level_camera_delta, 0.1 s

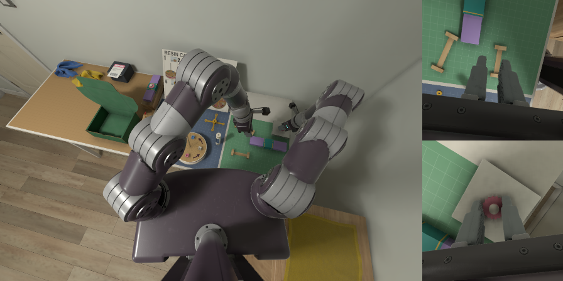R 415 850 477, -14 95 29, 89 -1 45, 28. L 174 680 354, 37 93 -9, -23 0 -97, 20. Base. Camera 889, 0 91 42, 100 0 0

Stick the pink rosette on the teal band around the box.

R500499500500500500484 L500500500 B500500500
